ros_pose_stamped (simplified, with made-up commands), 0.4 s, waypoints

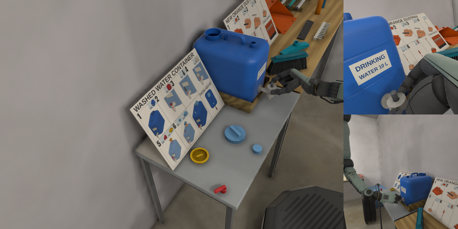R 487 -93 93, 64 52 -56, 71 -69 17, 19, tips 20 29 149, 21 80 150, 8 54 76, -14 50 68. Camera -21 787 935, 59 -38 -71, -62 -77 -10
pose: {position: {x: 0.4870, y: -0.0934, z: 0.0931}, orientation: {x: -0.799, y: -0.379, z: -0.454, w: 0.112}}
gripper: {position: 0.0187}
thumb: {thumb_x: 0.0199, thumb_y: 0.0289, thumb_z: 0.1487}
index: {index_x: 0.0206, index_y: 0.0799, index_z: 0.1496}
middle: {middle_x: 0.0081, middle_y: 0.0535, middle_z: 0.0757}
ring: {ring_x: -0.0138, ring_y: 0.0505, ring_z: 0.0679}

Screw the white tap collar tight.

pose: {position: {x: 0.4890, y: -0.0921, z: 0.0941}, orientation: {x: -0.797, y: -0.382, z: -0.455, w: 0.109}}
gripper: {position: 0.0203}
thumb: {thumb_x: 0.0198, thumb_y: 0.0279, thumb_z: 0.1487}
index: {index_x: 0.0208, index_y: 0.0806, index_z: 0.1496}
middle: {middle_x: 0.0081, middle_y: 0.0537, middle_z: 0.0753}
ring: {ring_x: -0.0140, ring_y: 0.0506, ring_z: 0.0675}
